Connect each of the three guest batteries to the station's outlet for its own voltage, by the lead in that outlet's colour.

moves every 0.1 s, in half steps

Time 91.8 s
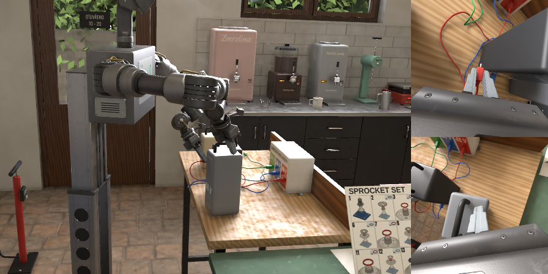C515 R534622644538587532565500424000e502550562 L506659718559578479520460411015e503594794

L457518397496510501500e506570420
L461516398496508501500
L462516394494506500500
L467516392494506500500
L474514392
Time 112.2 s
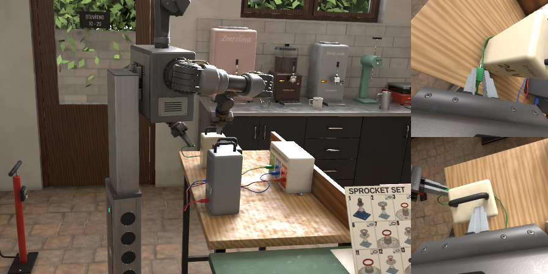C515 R521640778491586551599500517000e561565693 L486665795563576488534459415015e402576839

R501510498 L483544401496528499500
R501506498 L511538425494524498500
R503508499 L527528452494518500500
R502508501 L522516478496510501500
R500508500
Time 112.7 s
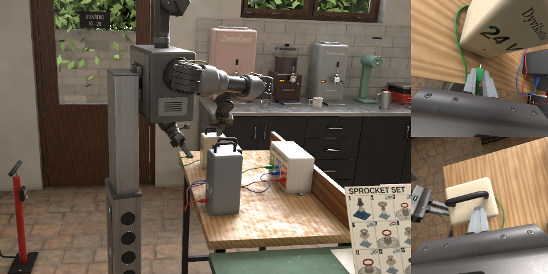C515 R521642778491586551599500517000e561567693 L487673778561575473517455412015e402591834

R500510500
R500514500
R500518500 L501500503
R500522500
R500526500
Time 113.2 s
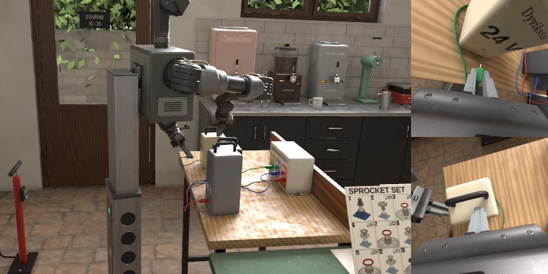C515 R521642778491585552599500517000e561567693 L487673778561575473517455412015e402591834

R500530500
hold
hold
hold
hold
L504502506
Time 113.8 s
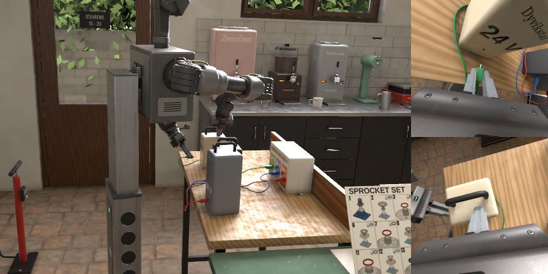C515 R521642778492585553599500517000e561567692 L487673778561575473517455412015e403591834

hold
hold
hold
L511502506
L528502510
L541502510
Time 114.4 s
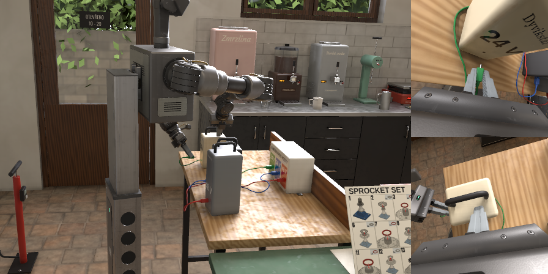C515 R521642778492585553599499517000e561567692 L490674779561575473517455412015e404592834

R500532500 L541500510
L535500510
L526500509
L521502507
L521502507
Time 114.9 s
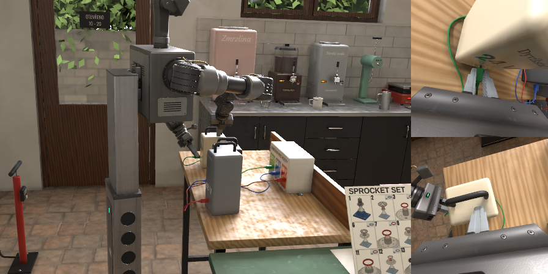C515 R521642778492585553599499516000e561567692 L497673780560575473517455412015e408595834

L521502507
L520502509
L523502508499498497500
L525502508499496496500
L521502507500496494500
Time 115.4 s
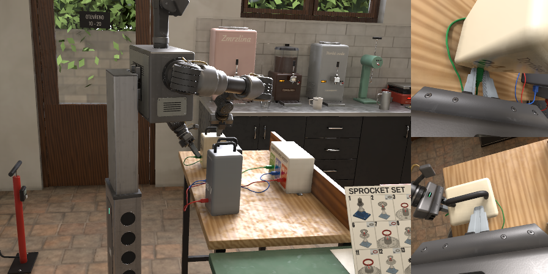C515 R521642778492585553599499516000e561567692 L498673780560575473517455412015e409596834

L520502509
L523502508
hold
L525502508
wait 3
L505502504501498498500
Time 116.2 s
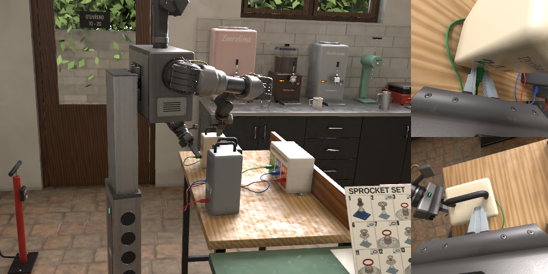C515 R521642778492585553599499516000e561567692 L498674780561575473517455413015e409596834

L502502505501498498515
hold
hold
R500532500
hold
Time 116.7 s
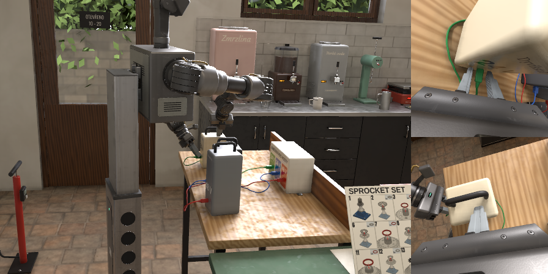C515 R521642778492584553599500516000e561567692 L499673780562574474517455412030e409596834

hold
L501502504
hold
L499502504
hold
L501502503
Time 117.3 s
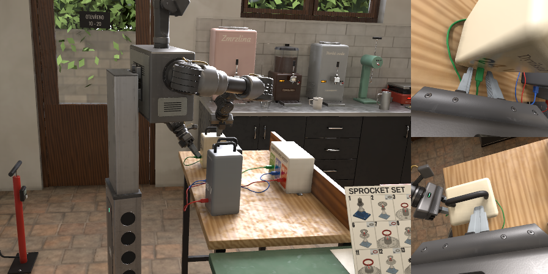C515 R521642778492585553599499516000e561567692 L498673780562574474517455412030e408596834

R500532500
L503502503
R499524497 L502500505
R498490489498500499500 L495480513
R494454475500504500500 L486456523500502500500
R488428449502514501500 L471432528499506502500
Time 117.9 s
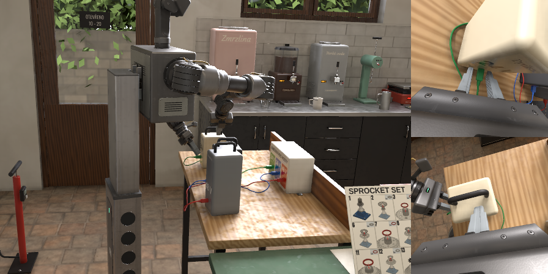C515 R521638776492585553599499515000e563565691 L497669783562574473517455412030e407590836

R481432426500522500533 L461418529501510504500
R486436436500530500500 L462412531502516505500
R498436463500536500540 L475412536504518506500
R508438496497536501540 L509418543507516504500
R514442522497538501537e466428539 L539426547509514503512
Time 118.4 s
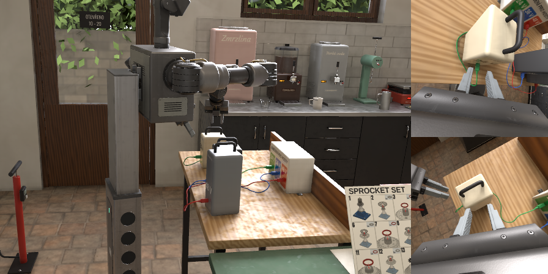C515 R519620764506584553599500488043e563550692 L491646792555578469507458409030e406561844

R516448535497538501500e455418546 L563434545513508500500
R512454538500536500500e448420546 L574440542515500499522
R510462533501530498500e451432538 L582448539517492499500
R506472525500522500500e457444528 L583454535521484501513
R505482516500512500500 L579454529523478501500
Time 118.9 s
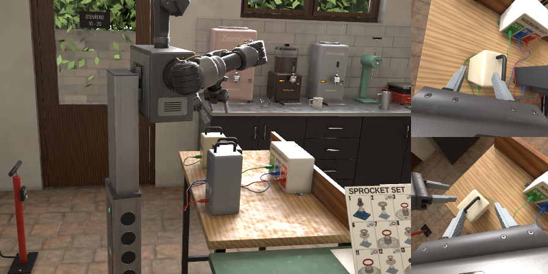C515 R522609773521585549592500460066e551531702 L509631803555581481510472405060e418571846

L571460522522474503506e627546505
L557466511520478505500e628522503
R503500497 L544470502516484503500e611488502
L535474497512486502500e595448505
L532474498511486504500e592418508
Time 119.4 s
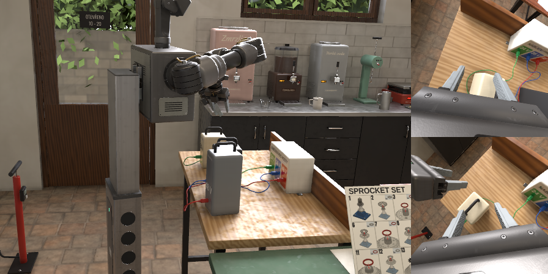C515 R523608774522585548591500458066e550530703 L524622806555584504527487405066e446572847

L533470496509486503500e590398503
L537466496509486503500e592392491
Re500502500 L539464492511486506500e596392480
L539462490511488506500e593400468
L537462490509488505500e577412467
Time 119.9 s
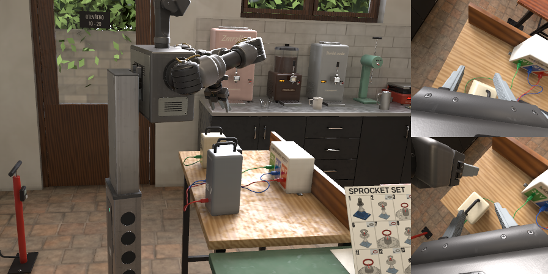C515 R523608774522585548591500458066e550530703 L533613805550584518539497408066e471545844

L528470493505492504500e553434469
L514484496504496501500
hold
hold
hold
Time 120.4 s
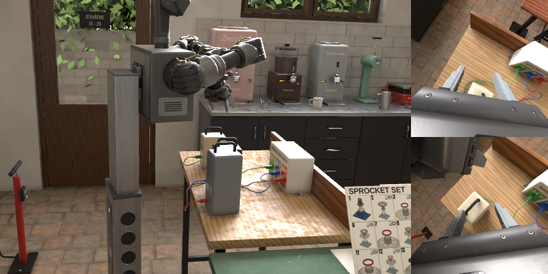C515 R522608774522585548591500458066e550530703 L537609804548585523543500410066e478536840

hold
hold
L499498496
L498498493
L499498496
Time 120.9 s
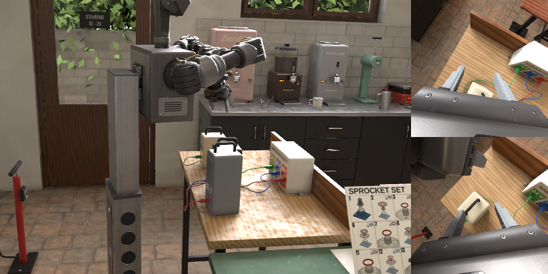C515 R522608774522585548591500458066e550530703 L537609803548585523543500410066e479536839

hold
hold
hold
hold
hold
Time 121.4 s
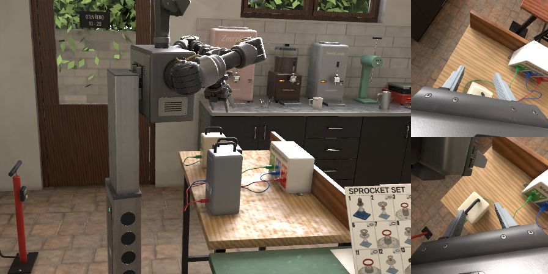C515 R522608774522585548591500458066e550530703 L537609803548585523543500410066e479536839

hold
hold
hold
hold
hold
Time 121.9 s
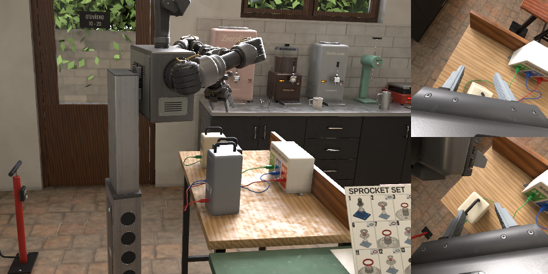C515 R522608774522585548591500458066e550530703 L537609803548585523543500410066e479536839

done
